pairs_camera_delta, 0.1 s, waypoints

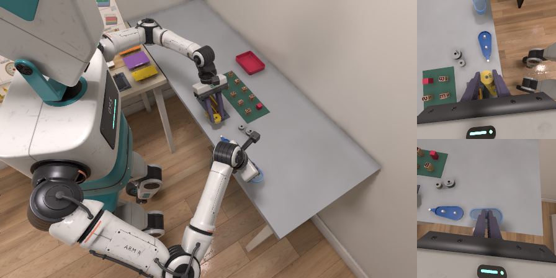R 161 102 859, 43 24 87, 51 73 -45, 7. L 35 -91 990, 20 78 59, -86 43 -28, 36. Base. Camera 866, 0 -53 -85

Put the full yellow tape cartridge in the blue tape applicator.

R: position x=+0 y=-1 z=+0 rotation rx=+0.2 ry=-0.1 rz=-0.1 grip=-7 | L: position x=+8 y=+17 z=-6 rotation rx=+0.0 ry=+5.0 rz=+8.1 grip=-36 | base forward=+0 left=+0 turn_left=+0.0
